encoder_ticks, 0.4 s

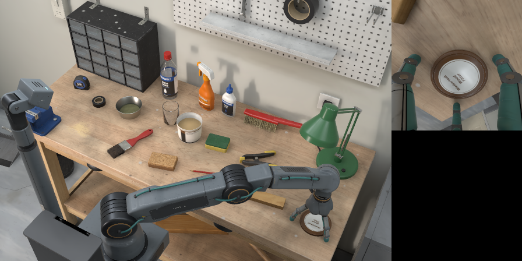R joints 51 72 31 -27 92 -9, 497 -546 15, 0 0 -100, 34 -94 0, 142, tips 0 -82 147, 71 41 147, -71 41 147. Torso joints 533. Camera -616 -690 1558, 60 35 -71, 49 -87 -1
2632,2868,2399,1739,3091,1948,142,0,-82,147,71,41,147,-71,41,147,533

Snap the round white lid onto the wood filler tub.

2632,2879,2387,1736,3098,1946,139,0,-77,147,67,39,147,-67,39,147,533
